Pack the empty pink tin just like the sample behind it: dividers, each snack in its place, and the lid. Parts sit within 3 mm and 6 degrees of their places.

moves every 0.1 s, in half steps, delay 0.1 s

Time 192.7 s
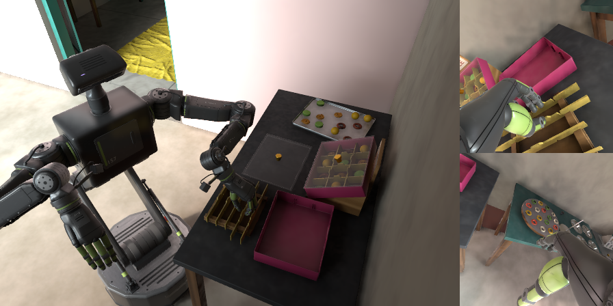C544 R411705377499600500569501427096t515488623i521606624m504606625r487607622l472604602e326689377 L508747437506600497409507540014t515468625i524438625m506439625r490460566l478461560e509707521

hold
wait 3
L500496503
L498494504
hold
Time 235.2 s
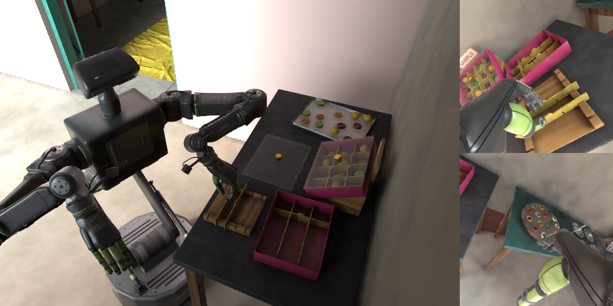C544 R421705374499600500569501427096t515488623i521606624m504606625r487607622l472604602e337689374 L493744454506600497410507542014t515467624i524438625m507439625r490460566l478461559e520694521

L500498503
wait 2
L498508504
L497520505
L495524504
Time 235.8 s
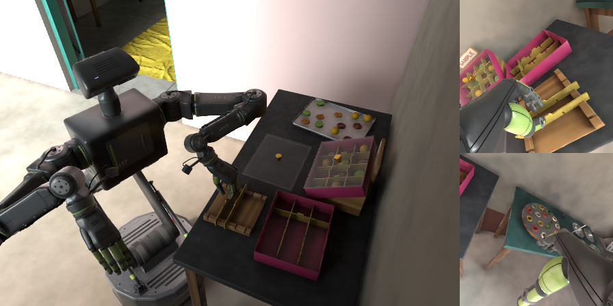C544 R421705374499600500569501427096t515488623i521606624m504606625r487607622l472604602e337689374 L493745454506600497410507542014t515467624i524438625m507439625r490460566l478461559e520695521

L497524502
L500522503
L500516503
hold
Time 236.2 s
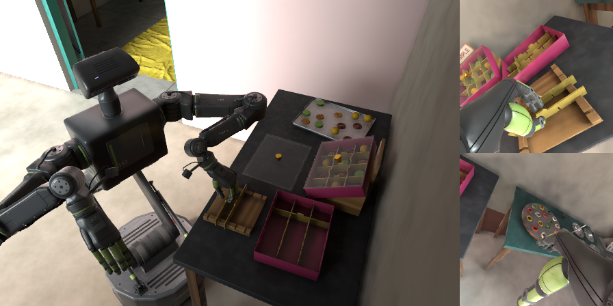C544 R421705374499600500569501427096t515488623i521606624m504606625r487607622l472604602e337689374 L493751455506600497410507542014t515467624i524438625m507439625r490460566l478461559e520699521

L498500501
hold
Lt500495500i500505500m500505500
hold
Lt500495500i500505500m500505500
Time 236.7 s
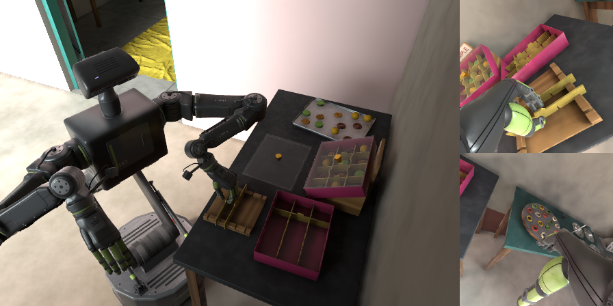C544 R421705374499600500569501427096t515488623i521606624m504606625r487607622l472604602e337689374 L493752455506600497410507542010t515465624i524441626m507441625r490460566l478461559e520699521

Lt500496500i500505500m500505500
Lt500496500i500505500m500505500
Lt500496500i500506500m500503500
Lt500498499i500502499m499502499
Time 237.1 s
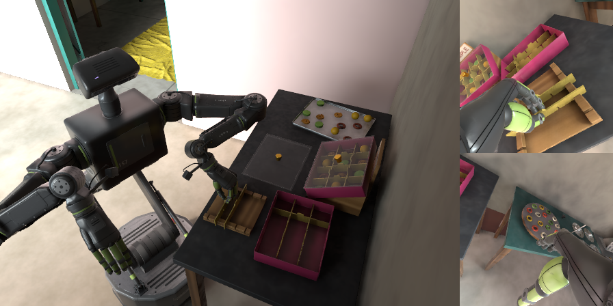C544 R421705374499600500569501427096t515488623i521606624m504606625r487607622l472604602e337689374 L493752455506600497410507542001t515461625i524445626m507445626r490460566l478461559e520699521

Lt500494498i499504498m499504498r500499499l501500499
Lt501489496i498506497m499506497r500500497l501500497
Lt501487495i499504497
Lm500504498r500500497
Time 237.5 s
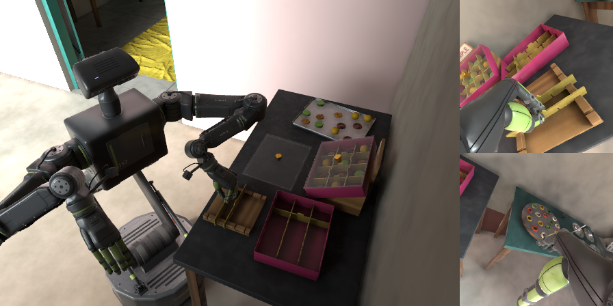C544 R421705374499600500569501427096t515488623i521606624m504606625r487607622l472604602e337689374 L493752455506600497410507542000t515462625i524448626m506447625r490460565l479461558e520699521

Li499504497r500500497l501499498
L498490501t501489496l501499498
L498476501i498506498m499505497r500500497l500500498
L500458503l500500498
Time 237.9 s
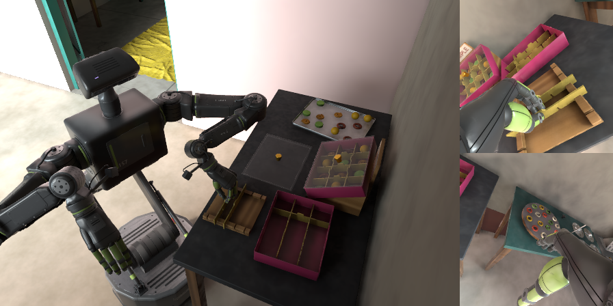C544 R421705374499600500569501427096t515488623i521606624m504606625r487607622l472604602e337689374 L493750455506600497410507542000t515460624i524446625m506446626r490460561l479460555e520698521

L500446503r500499497l500500498
L500438503e497456502
L498434501r500499498l500499498e495440504
L500442500e494450502
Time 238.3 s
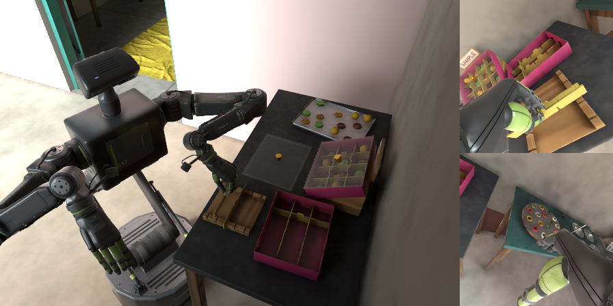C544 R421705374499600500569501427096t515488623i521606624m504606625r487607622l472604602e337689374 L493738455506600497410507542000t515460624i524446626m506446625r490459558l479460552e520688522

L500456500e496470501
L500474503r500499499l500499499e497484502
hold
hold
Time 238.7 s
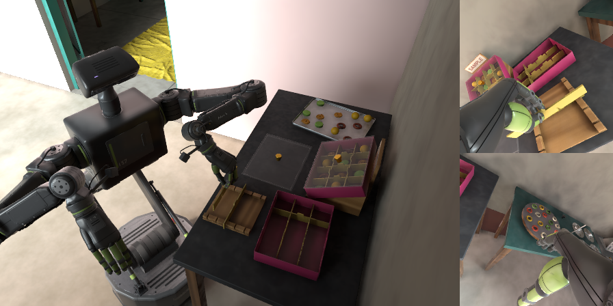C544 R421705374499600500569501427096t515488623i521606624m504606625r487607622l472604602e337689374 L493731454506600497410507542000t515460624i524446626m506446625r490459557l478459551e519684522

Lt501490497r499498499
hold
B504502497
B510505491
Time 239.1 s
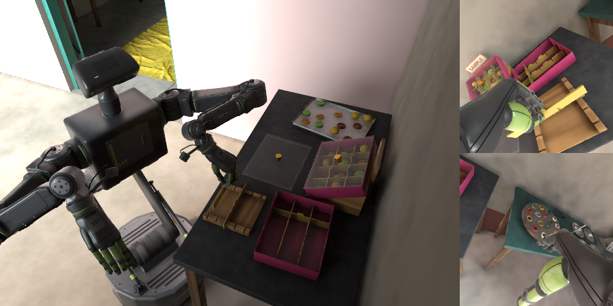C544 R421705374499600500569501427096t515488623i521606624m504606625r487607622l472604602e337689374 L493731455506600497410507542000t515460624i524446626m506446625r490457555l478458551e519684522

B513507489
B509505493
hold
hold
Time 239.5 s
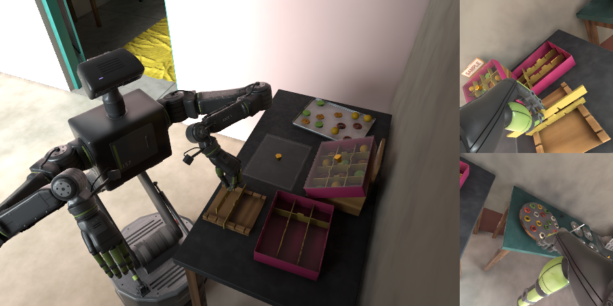C544 R424705371499600501567501426096t515488623i521606624m504606625r487607622l472604602e339689374 L497731450506600497411506545000t515460624i524446626m506446625r490457555l478458551e525684517

hold
hold
hold
hold
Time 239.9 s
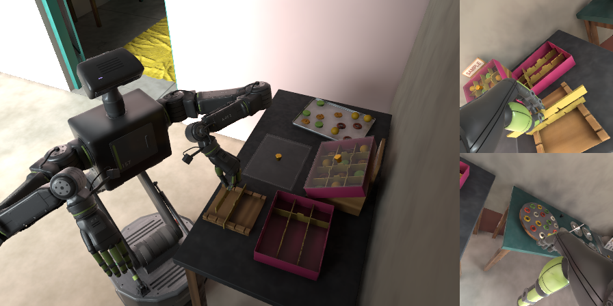C544 R422705372499600500567501426096t515488623i521606624m504606625r487607622l472604602e338689374 L496730451506600497411507544000t515460624i524446626m506446625r490457555l478458551e524684518

hold
hold
hold
L513488495498512501500
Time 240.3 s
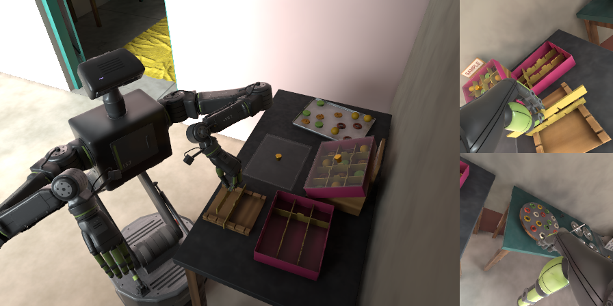C544 R423705371499600500567501426096t515488623i521606624m504606625r487607622l472604602e338689374 L496731451506600497411507544000t515460624i524446626m506446625r490457555l478458551e524684518

L530478487498526501500
L542472482498532501500
L547468479497536500500
L550468476497536500500
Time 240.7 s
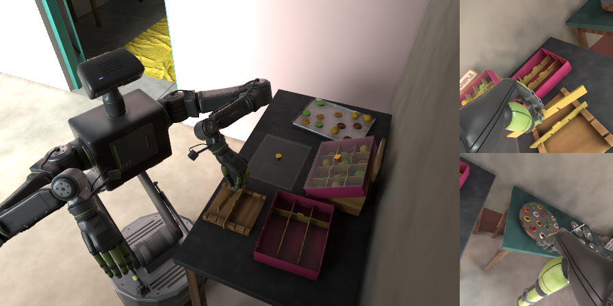C544 R423705371499600500567501426096t515488623i521606624m504606625r487607622l472604602e338689374 L503726447504600496421506561000t515460624i524446626m506446625r490457555l478458551e524686529

L553470474497536500500
L555472473497536500500
L553476474498536501500
L555480473498536501500
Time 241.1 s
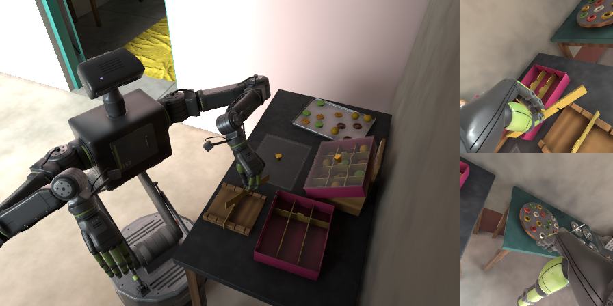C544 R423705371499600500567501426096t515488623i521606624m504606625r487607622l472604602e338689374 L514721442503600494438507578000t515460624i524446626m506446625r490457555l478458551e524687535

L556484471497536500500i498507497m500504498e500502503
L556488471497536500500e501498494
L556490471497536500500e504506482
L555498473500536500500e505508474
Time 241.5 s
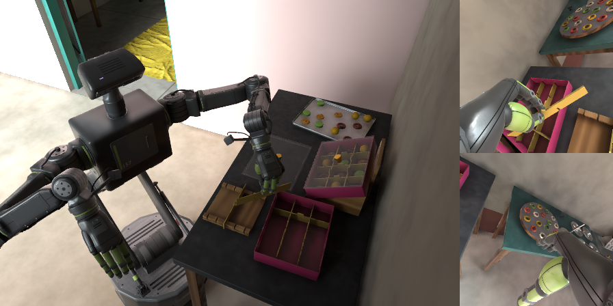C544 R423705371499600500567501426096t515488623i521606624m504606625r487607622l472604602e339689374 L528718434499600493465507593000t514460624i523447625m506446625r490457555l478458551e524688534

L553504474500536500500
L549508475499536498500
L546512477499536498500
L542520480500536500500
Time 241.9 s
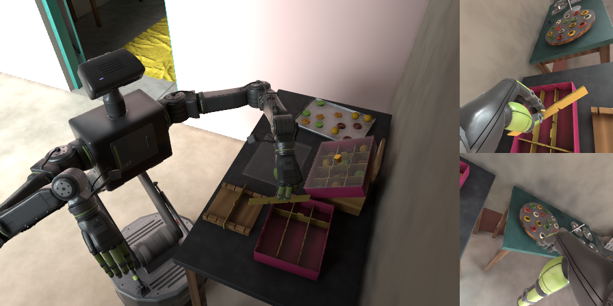C544 R423705371499600500567501426096t515488623i521606624m504606625r487607622l472604602e339689374 L539719428496600493492506599000t514460624i523447625m506446625r490457555l478458551e525691525

L538526480500536500500
L535530483499536498500
L530534487499534498500
L524542489499534498500
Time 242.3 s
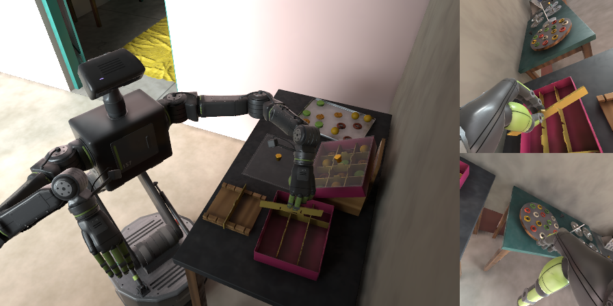C544 R423705371499600500567501426096t515488623i521606624m504606625r487607622l472604602e339689374 L547725424493600494516507599000t514460624i523447625m506446625r490457555l478458551e525694516

L520546490500532497500
L512540493500520497500
L506530498500508500500
L500514503500502500500
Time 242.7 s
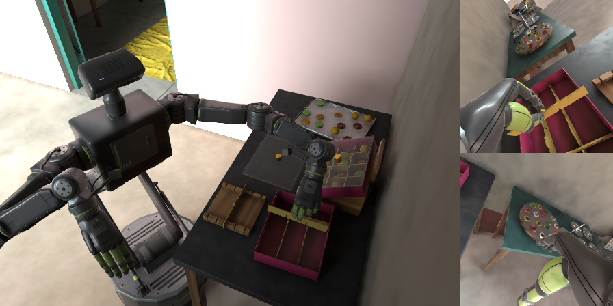C544 R423705371499600500567501426096t515488623i521606624m504606625r487607622l472604602e338689374 L551734422493600495537507593000t514460624i523447625m506446625r490457555l478458551e524698505

hold
L500498503
hold
hold
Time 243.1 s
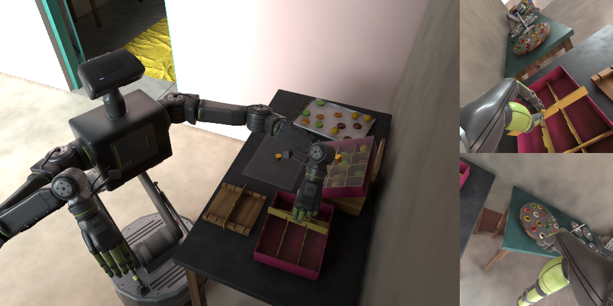C544 R423705372499600500567501426096t515488623i521606624m504606625r487607622l472604602e338689374 L552737422493600495538507592000t514460624i523447625m506446625r490457555l478458551e524699504

L499506498499498496500
L498514497499496493500e501500512
L499516498498496494500
L500512500
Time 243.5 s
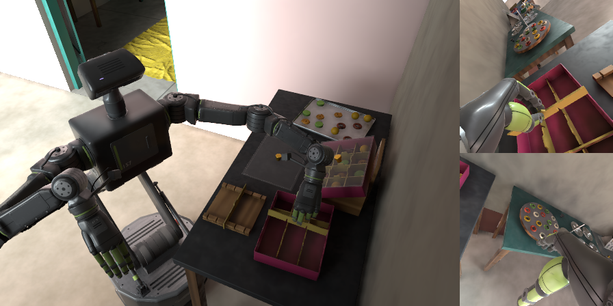C544 R423705371499600500567501426096t515488623i521606624m504606625r487607622l472604602e338689374 L552739421496600495536506593000t514460624i523447625m506446625r490457555l478458551e524699506

L500514500
L500512500
L498512501500500497500
L497512502499500496500
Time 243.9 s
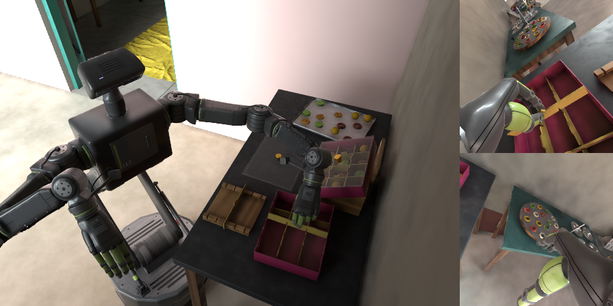C544 R423705371499600500567501426096t515488623i521606624m504606625r487607622l472604602e338689374 L552743421497600495536506593000t514460624i523447625m506446625r490457555l478458551e524701506

L497516502498500494500
L497518502498500494500
L497518502496500495500
L498520504
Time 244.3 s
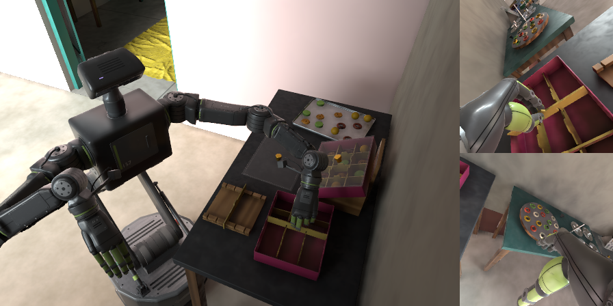C544 R423705371499600500567501426096t515488623i521606624m504606625r487607622l472604602e338689374 L552746421501600493536506593000t514460624i523447625m506446625r490457555l478458551e524703509

L500522503
L498520501
L497520500
L498516501
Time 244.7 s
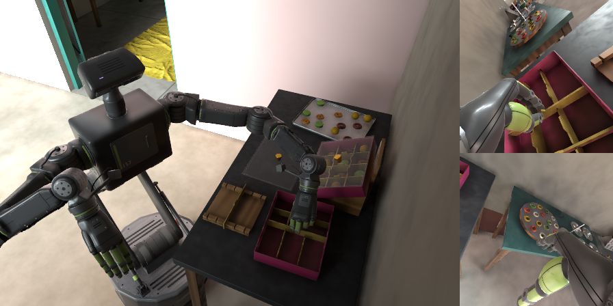C544 R423705371499600500567501426096t515488623i521606624m504606625r487607622l472604602e338689374 L552751421501600493536506593000t514460624i523447625m506446625r490457555l478458551e524705509

L498508501
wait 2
Lt501495498i500503499m500502499
L498498501t501500500i500501500m500501500
Lt500502500i500498500m500498500
Lt500504500i500496500m500496500
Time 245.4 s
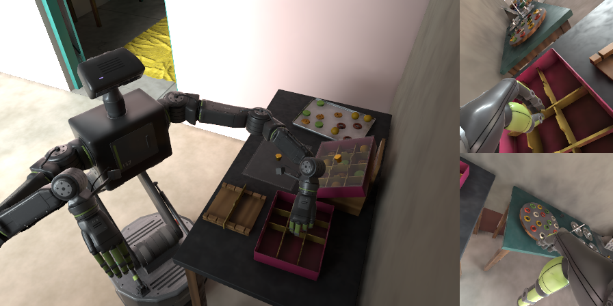C544 R423705371499600500567501426096t515488623i521606624m504606625r487607622l472604602e338689374 L552753421501600492536506593000t514461624i523446626m506446625r490457555l478458551e524707509

Lt500506500i500493500m500493500r500501502l500501501
Lr500502506l501503503
Lr500501504l500501504
Lr500503504l500501503
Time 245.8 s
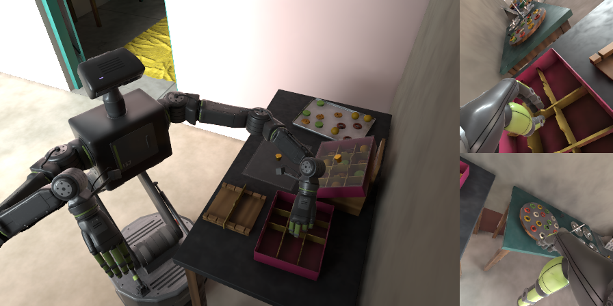C544 R423705371499600500567501426096t515488623i521606624m504606625r487607622l472604602e338689374 L552754421501600493536506593012t514466624i523440625m506440625r490458558l478459552e524707509

Lr500501505l501501506
hold
L500488503r500499503
L500470503r500500502
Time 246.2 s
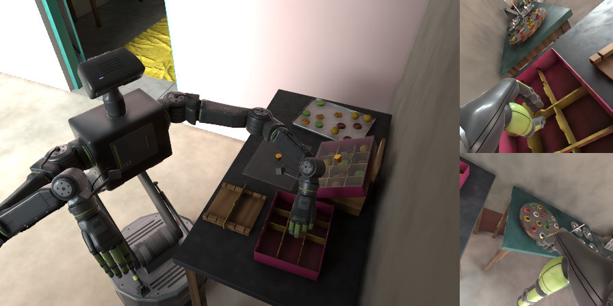C544 R423705371499600500567501426096t515488623i521606624m504606625r487607622l472604602e338689374 L552753421501600493536506593014t515468624i523439626m506438626r490460565l479461559e524706509

L495454504500494500500
L488446507500486500500e507468522
L479448512500478500500
L471452518500470500500
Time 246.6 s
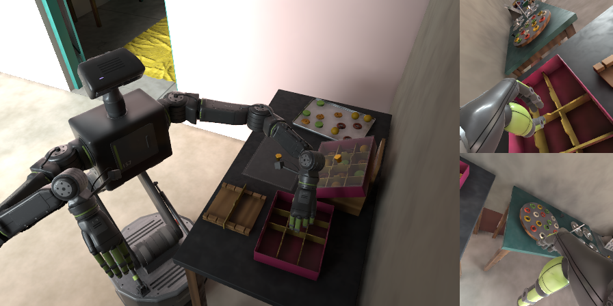C544 R423705371499600500567501426096t515488623i521606624m504606625r487607622l472604602e338689374 L551745422502600493531506595014t515468624i523439626m506438626r490460566l479461559e525702512

L466456521500466503500
L466460521500464503500
L463462521500462503500
L458462525500462503500
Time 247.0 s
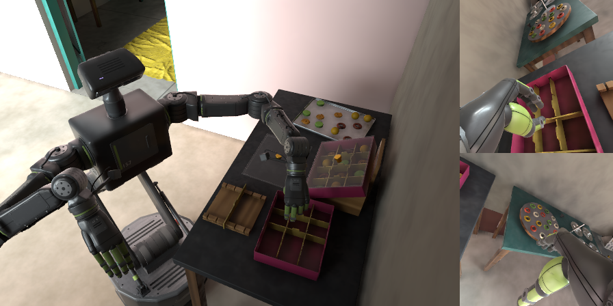C544 R423705372499600500567501426096t515488623i521606624m504606625r487607622l472604602e338689374 L544736426503600494507506600014t515468624i523439626m506438626r490460566l479461559e525697524

L454466529498464504500
L449470529498464504500
L448480531501462504500
L448488531501462504500
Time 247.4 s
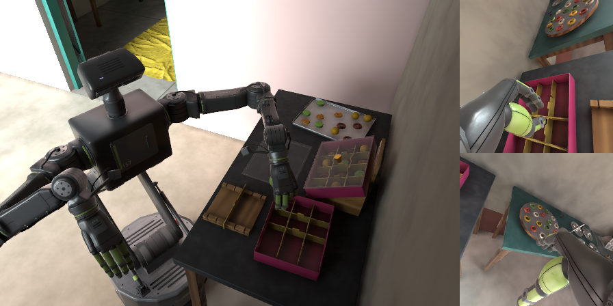C544 R423705372499600500567501426096t515488623i521606624m504606625r487607622l472604602e338689374 L534729431504600493478507597014t515468624i523439626m506438626r490460566l479461559e524693533

L449498529500464503500
L451504528500462503500
L452512530501462502500e500494500
L452516530501464502500e501492494
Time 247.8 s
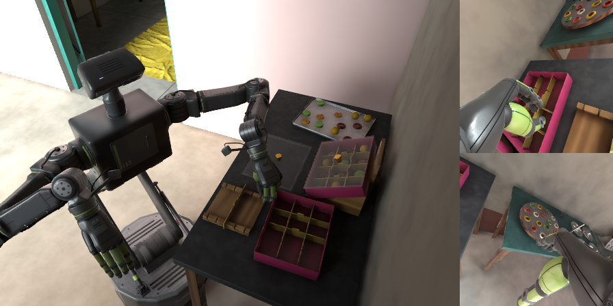C544 R423705371499600500567501426096t515488623i521606624m504606625r487607622l472604602e338689374 L523728438504600494451507587014t515468624i523439626m506438626r490460566l479461559e524691536

L451518528500464500500e502494483
L452522530500462500500
L454526529500462503500
L453528527500462503500
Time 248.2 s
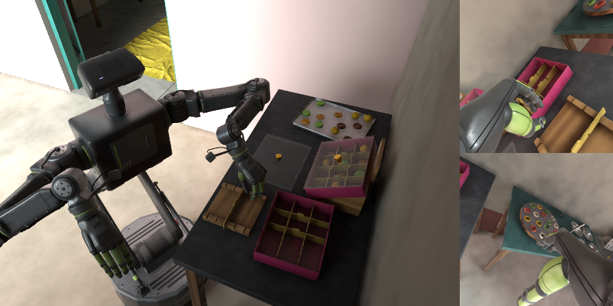C544 R423705371499600500567501426096t515488623i521606624m504606625r487607622l472604602e339689374 L512733445506600495426508567014t515468624i523439626m506438626r490460566l479461559e524691532

L453530527501464502500
L457534526501466502500
L468534520500474500500
L483530511500486500500
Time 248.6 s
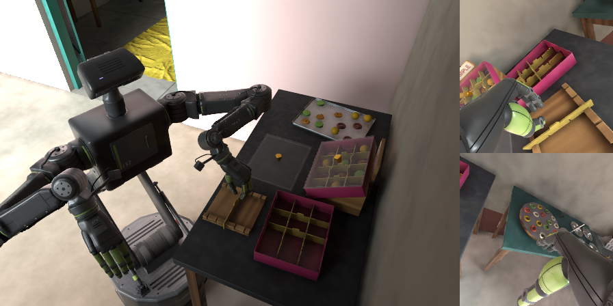C544 R423705371499600500567501426096t515488623i521606624m504606625r487607622l472604602e339689374 L503739450506600496412507547014t515468624i523439626m506438626r490460566l479461559e525692524

L494522505
hold
hold
hold
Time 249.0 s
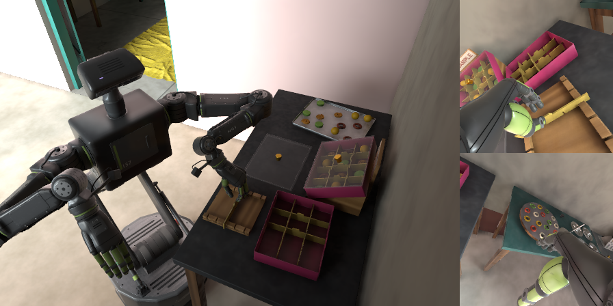C544 R423705371499600500567501426096t515488623i521606624m504606625r487607622l472604602e339689374 L501744451506600497409507542014t515468624i523439626m506438626r490460566l479461559e525695520

L498508501e500498500
L497520502
L495524504
L497522502
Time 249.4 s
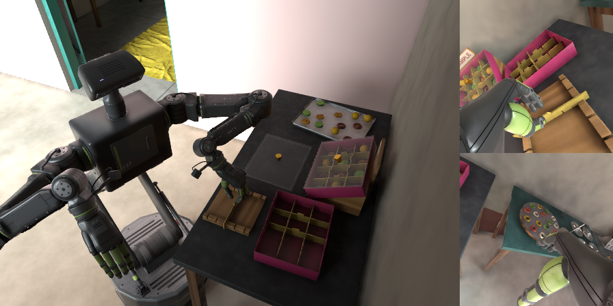C544 R423705371499600500567501426096t515488623i521606624m504606625r487607622l472604602e339690374 L501747451506600497410507542014t515468624i523439626m506438626r490460566l479461559e525696520

L500520503
L500516503
hold
hold
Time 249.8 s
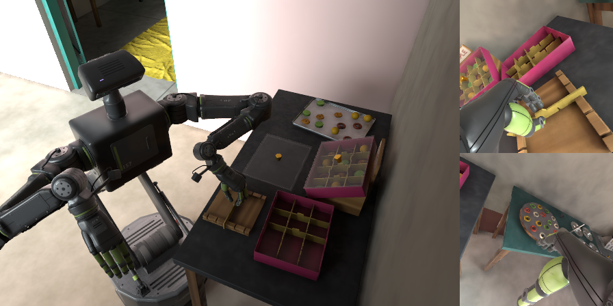C544 R423705371499600500567501426096t515488623i521606624m504606625r487607622l472604602e339690374 L500752451506600497410507542014t515468624i523439626m506438626r490460566l479461559e525698520

L498498501
Lt500495500i500506500m500506500
hold
Lt500495500i500506500m500506500
Lt500495500i500506500m500506500
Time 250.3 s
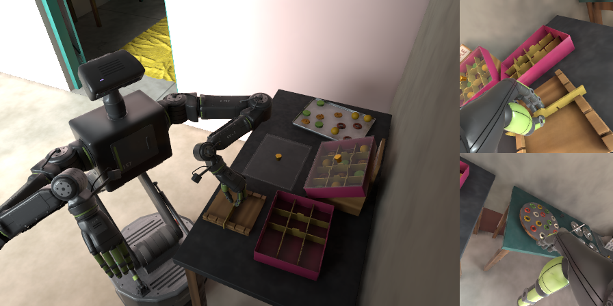C544 R423705371499600500567501426096t515488623i521606624m504606625r487607622l472604602e339690374 L500752451506600497410507542007t515464624i523443626m506443626r490460566l479461559e525698520

Lt500496500i500505500m500505500
Lt500495500i500502499m500501499
Lt501496498i499504498m500503498
Lt501492497i499506498m500505497r500500498l500499498
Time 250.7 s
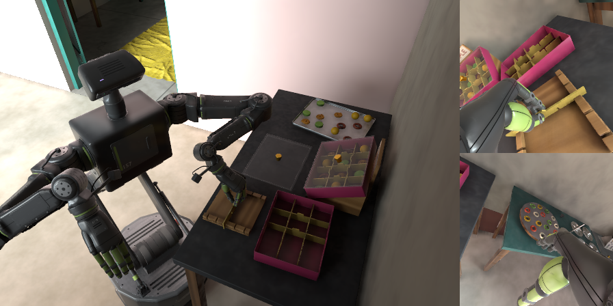C544 R423705371499600500567501426096t515488623i521606624m504606625r487607622l472604602e339690374 L500752451506600497410507542000t515461625i524446626m506446626r490460566l479461559e525698520

Lt501489495i498508497m500507496r500500497l501500497
Lm499506497l501500497
Lr500500497l501500497
Re496492501 L500488503r500500497
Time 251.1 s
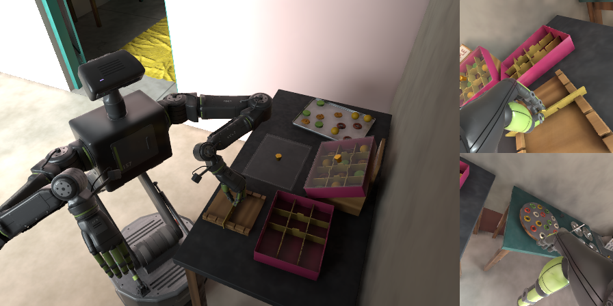C544 R423705371499600500567501426096t515488623i521606624m504606625r487607622l472604602e339690374 L500752451506600497410507542000t515461624i524447626m506447625r490460563l479461556e525698520

L500472503l500500498
L500452500500502500500r500500497l500500498
L500436500
L505426496500510500500r500499497l500499498
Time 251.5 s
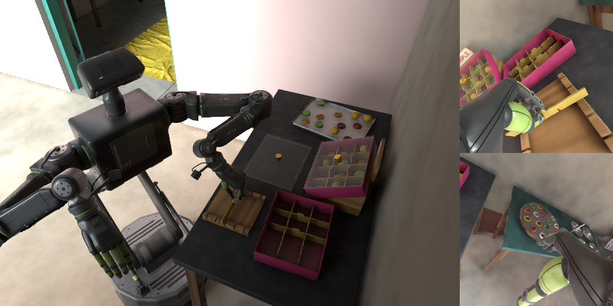C544 R423705371499600501567501426096t515488623i521606624m504606625r487607622l472604602e338689374 L500746451506600497410507543000t514461624i524448626m506447625r490460560l479461554e525694520

L511428491500524500500
L516436485500532500500
L521444481498534501500r500499499l500499499e495480542
L527450476498536501500e494486538
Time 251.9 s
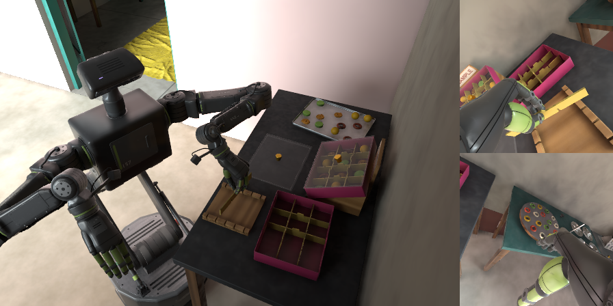C544 R423705371499600500567501426096t515488623i521606624m504606625r487607622l472604602e338689374 L503730448505600496419506559000t514461624i524448626m506447625r490459557l479460552e525687528

L531452471497536500500e495492529
L534458466497536500500r500499499l500499499
L539462462498536501500
L544466458498536501500
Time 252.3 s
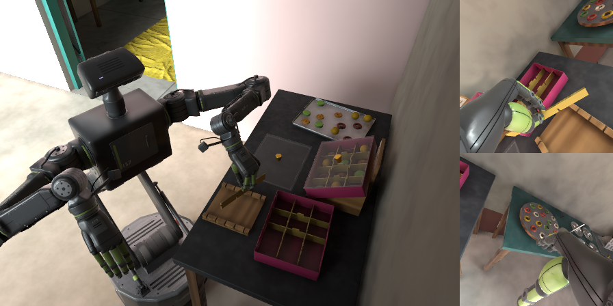C544 R423705371499600500567501426096t515488623i521606624m504606625r487607622l472604602e338689374 L509721442503600494436507576000t514461624i524448626m506447625r490458557l478459551e524686533

L545474454497536500500
L549480452497536500500
L552486449498536501500
L551494448498536501500
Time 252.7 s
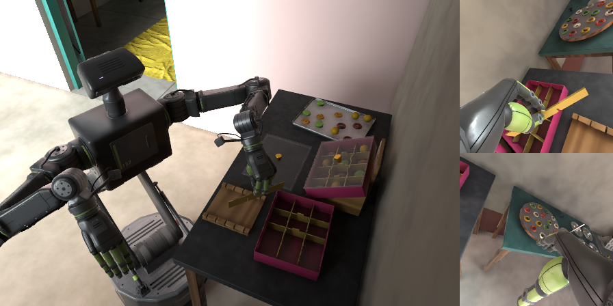C544 R423705371499600500567501426096t515488623i521606624m504606625r487607622l472604602e338689374 L521715430499600493462506592000t514461624i524448626m506447625r490458556l478458551e525687528

L552502449497536500500e503504455
L550508451499534498500
L547516453499534498500
L544524458500536500500
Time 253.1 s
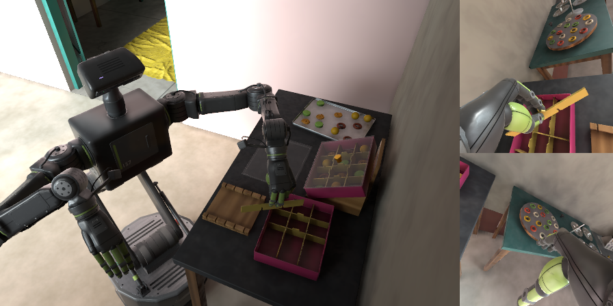C544 R423705371499600500567501426096t515488623i521606624m504606625r487607622l472604602e338689374 L531716420497600493485506599000t514461624i524448626m506447625r490458556l478458551e525688520

L542528462500536500500
L537534466500536500500
L531538471499534498500
L524544476499534498500
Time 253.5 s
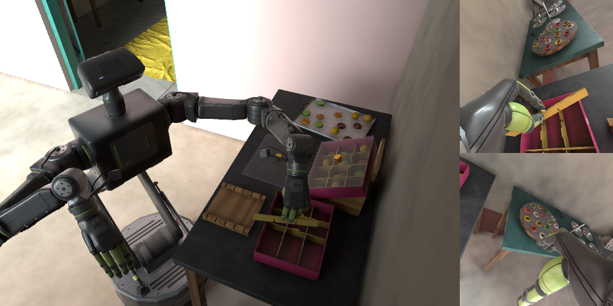C544 R423705371499600500567501426096t515488623i521606624m504606625r487607622l472604602e338689374 L541724410493600495516506599000t514461624i524448626m506447625r490458556l478458551e523694501

L521550481500532500500
L514548489500524500500
L506538495499514498500
L503522500
